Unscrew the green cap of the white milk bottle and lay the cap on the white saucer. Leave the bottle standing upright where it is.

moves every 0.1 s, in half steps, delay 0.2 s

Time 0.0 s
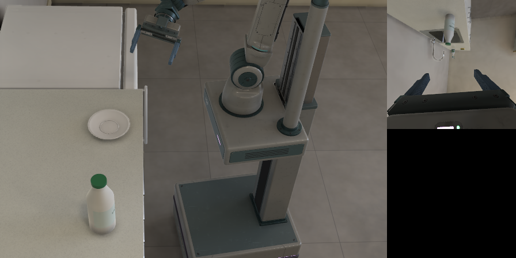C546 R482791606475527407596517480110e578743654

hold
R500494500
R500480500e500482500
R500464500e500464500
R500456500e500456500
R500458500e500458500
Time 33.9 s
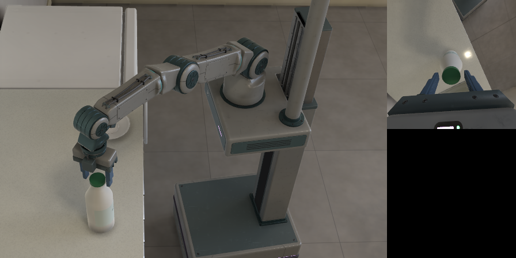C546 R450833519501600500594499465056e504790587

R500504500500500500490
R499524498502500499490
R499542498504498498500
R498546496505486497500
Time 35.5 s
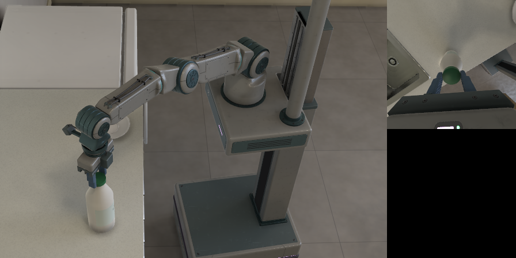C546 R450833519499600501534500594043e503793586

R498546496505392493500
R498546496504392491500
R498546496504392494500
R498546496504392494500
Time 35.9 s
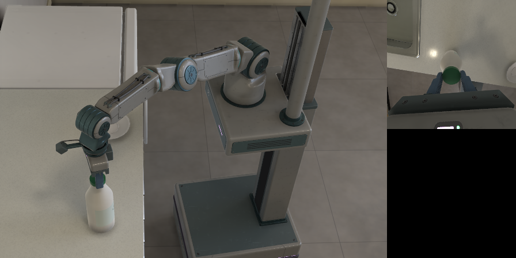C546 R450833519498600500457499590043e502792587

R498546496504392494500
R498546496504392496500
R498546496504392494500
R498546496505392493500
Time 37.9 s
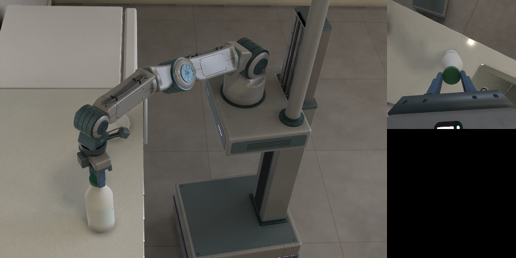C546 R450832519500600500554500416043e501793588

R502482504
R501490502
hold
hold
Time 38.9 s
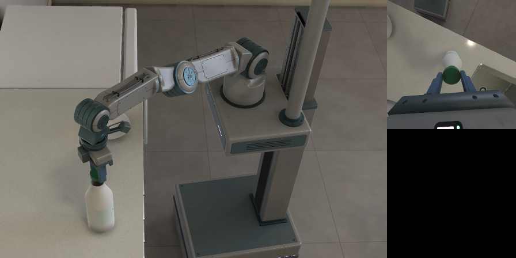C546 R451827520501600500554500416043e503794586

R498494541484512513500
R498496557482516513500
R493496580480520514500
R491504603479524515500
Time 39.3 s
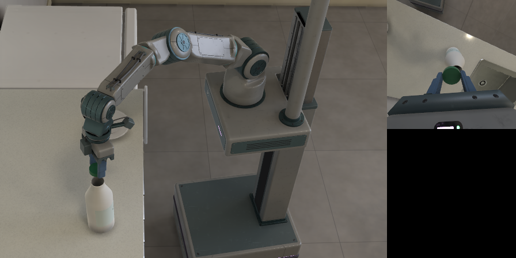C546 R450827524492599492550497413043e497775606

R494516617479530515500
R495526628480532514500
R494536626485532510500
R494546622489530505500
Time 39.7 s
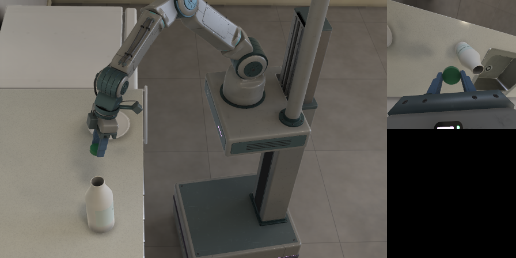C546 R448828545477595479534487407043e503755633

R496552621494530501500
R498558620498532496500
R499564617501532493500
R500572614504532487500
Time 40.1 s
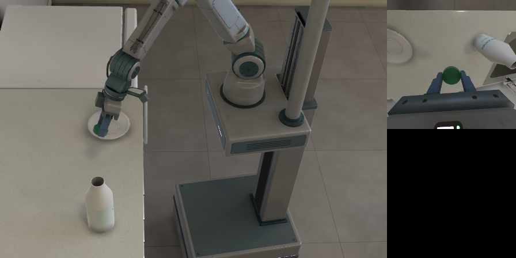C546 R446837572467592477512480403043e514744648

R500576612506532481500
R500582607508532476500
R503588599509532473500
R504590588508530471500
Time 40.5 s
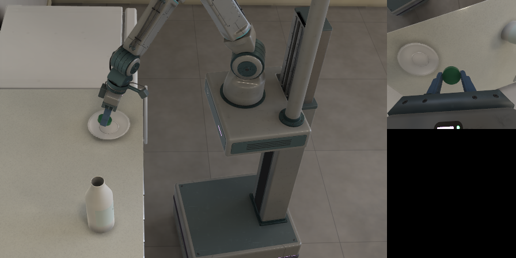C546 R446852597471595486487482403043e514744653

R506584573508526471500
R506570551508520476500
R505552531508516480500
R504530516505510488500
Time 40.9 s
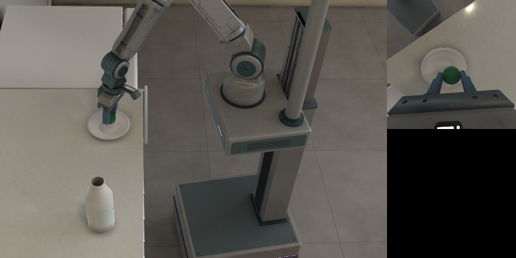C546 R446871616490599496463493408043e503752658

R501514506502504495500
hold
R500500500
hold
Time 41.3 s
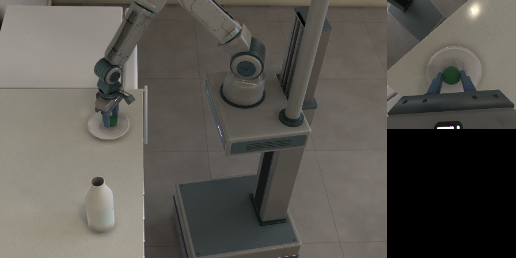C546 R447879621500600500455500411043e496758659

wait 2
R497504499
R495506498
R492508497
R493508499
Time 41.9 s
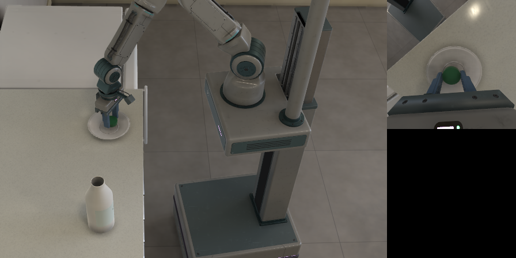C546 R447879621500600500455500411043e496758659

R495510498
R495510498
R497510499
R500510500
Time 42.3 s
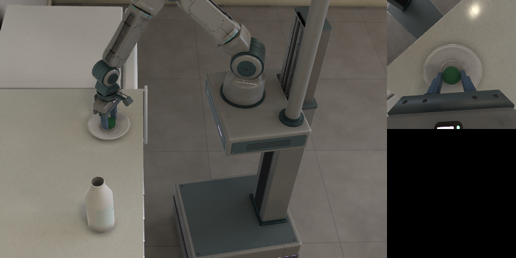C546 R445881620500600500455500411043e494760658

R500510500
R500510500
R500510500
R500500500
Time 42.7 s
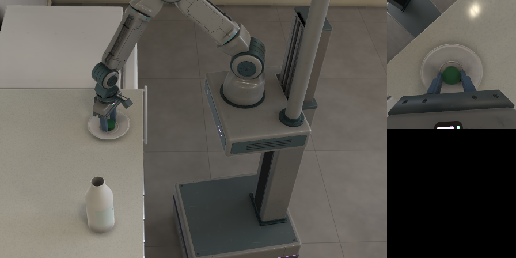C546 R445883620500600500455500411043e493761658

hold
R500500500
hold
hold
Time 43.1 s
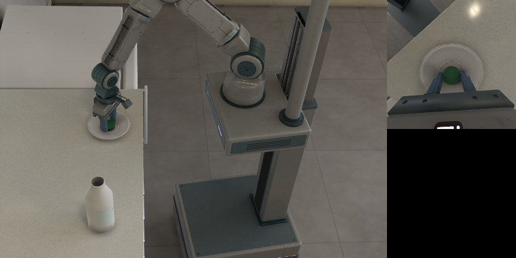C546 R445883620500600500455500411043e493762658

hold
R500500500500500500511
hold
hold
hold
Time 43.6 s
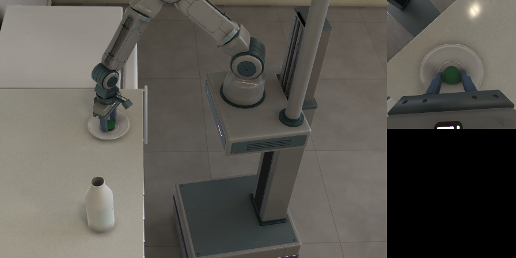C546 R445884620500600500455500411054e493762658

hold
R500494500
R500484500
R501464502498500505500
R503440501495500516500
R504424500492500524500
